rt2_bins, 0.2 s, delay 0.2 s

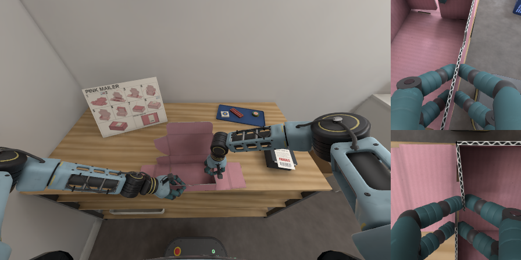R 433 -92 855, 1 1 -100, -5 100 0, 0, tips 19 2 123, 19 15 129, -19 7 127, -19 -7 126. L 350 68 851, 19 -69 -70, -97 -26 -1, 0, tips 19 8 130, 19 -4 130, -19 -9 130, -19 3 128. Base. Head 0 48. Camera 129 1 1486, 67 0 -74, 0 -100 0

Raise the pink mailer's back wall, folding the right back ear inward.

0 135 134 128 128 128 143 255 128 130 127 128 126 127 128 126 127 128 131 127 126 128 128 128 128 128 255 128 131 130 128 124 132 128 124 132 128 132 131 128 128 128 128 128
